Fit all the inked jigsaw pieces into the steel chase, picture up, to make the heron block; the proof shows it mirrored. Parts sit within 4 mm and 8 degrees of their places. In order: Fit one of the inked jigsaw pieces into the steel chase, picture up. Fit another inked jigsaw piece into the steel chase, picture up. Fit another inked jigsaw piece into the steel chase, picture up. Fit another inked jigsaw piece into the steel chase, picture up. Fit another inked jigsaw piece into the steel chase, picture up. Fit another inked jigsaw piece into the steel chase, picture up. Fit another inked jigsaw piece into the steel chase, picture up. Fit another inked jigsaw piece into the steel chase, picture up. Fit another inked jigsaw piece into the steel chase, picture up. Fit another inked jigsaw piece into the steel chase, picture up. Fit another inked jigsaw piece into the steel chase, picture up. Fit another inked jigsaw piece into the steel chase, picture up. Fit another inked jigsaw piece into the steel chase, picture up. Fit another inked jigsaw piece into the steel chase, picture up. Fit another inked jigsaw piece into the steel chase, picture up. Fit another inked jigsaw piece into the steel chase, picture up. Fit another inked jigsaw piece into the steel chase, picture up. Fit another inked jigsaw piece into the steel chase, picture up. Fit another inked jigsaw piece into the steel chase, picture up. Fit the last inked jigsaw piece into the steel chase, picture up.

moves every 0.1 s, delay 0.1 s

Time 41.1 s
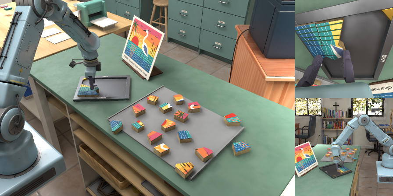C536 R436679527500600491493509599052e409569481

R511481485500510500500e502486485
R519486473501518500500e505485482
R528492461501525500500
R533497453501530500500
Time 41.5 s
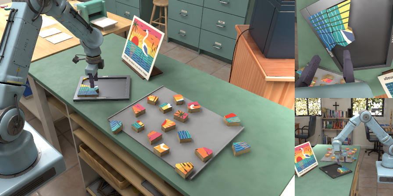C536 R446672513497600492524508597055e411563474

R537499449501533500500
R538500447501534500500
R536501448501533500500
R536500449500533499500
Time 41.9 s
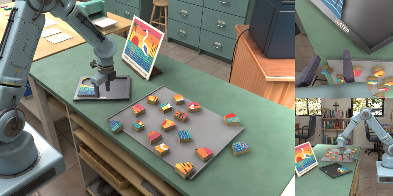C536 R463672490494600496569507572055e419559465

R537500448500534499500
R537500449500534499500
R537500449500533499500
R537500448500533499500
